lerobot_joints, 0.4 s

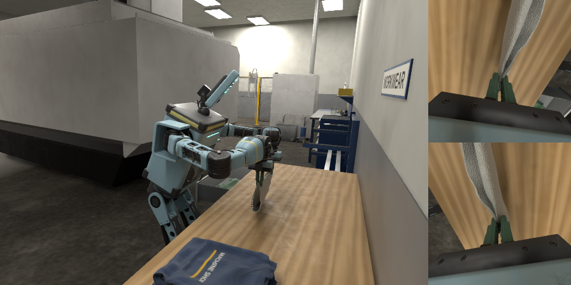R joints 104 31 -78 107 85 -100 -14, 459 -114 976, -1 0 -100, 100 -2 -1, 7. L joints 102 29 -76 105 83 -102 -17, 469 105 976, 1 1 -100, -100 2 -1, 7. Torso joints 440. Base. Camera 738 -1392 1449, -37 91 -20, 92 39 2
{"right_j1.pos": 104.2, "right_j2.pos": 31.0, "right_j3.pos": -77.8, "right_j4.pos": 107.1, "right_j5.pos": 85.3, "right_j6.pos": -99.7, "right_j7.pos": -14.1, "right_grip.pos": 7, "left_j1.pos": 102.4, "left_j2.pos": 28.6, "left_j3.pos": -75.6, "left_j4.pos": 104.6, "left_j5.pos": 82.9, "left_j6.pos": -101.7, "left_j7.pos": -17.0, "left_grip.pos": 7, "t1.pos": 440.0, "forward.pos": 0.0, "left.pos": 0.0, "turn_left.pos": 0.0}

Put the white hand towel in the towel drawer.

{"right_j1.pos": 104.2, "right_j2.pos": 31.0, "right_j3.pos": -77.9, "right_j4.pos": 106.9, "right_j5.pos": 85.1, "right_j6.pos": -99.6, "right_j7.pos": -14.2, "right_grip.pos": 4, "left_j1.pos": 102.4, "left_j2.pos": 28.6, "left_j3.pos": -75.6, "left_j4.pos": 104.4, "left_j5.pos": 82.8, "left_j6.pos": -101.7, "left_j7.pos": -17.1, "left_grip.pos": 6, "t1.pos": 440.0, "forward.pos": -110.5, "left.pos": 1.6, "turn_left.pos": -0.1}
